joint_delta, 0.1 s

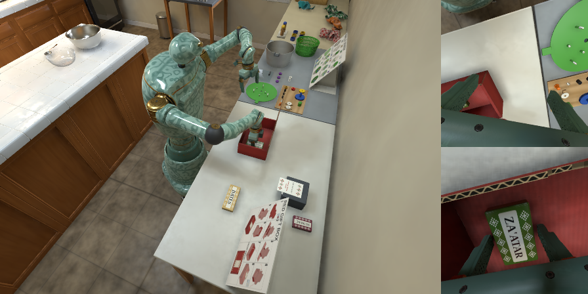R joints 102 14 -106 84 113 -86 94, 540 -41 22, 9 0 -100, -3 100 0, 70. L joints 125 59 -94 130 137 -112 79, 408 232 210, 18 0 -98, 47 88 9, 110. Torso joints 268. Base. Camera 666 -878 1030, -24 58 -78, 93 37 -1

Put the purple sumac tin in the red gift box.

R503499501501503498502500 B500500500
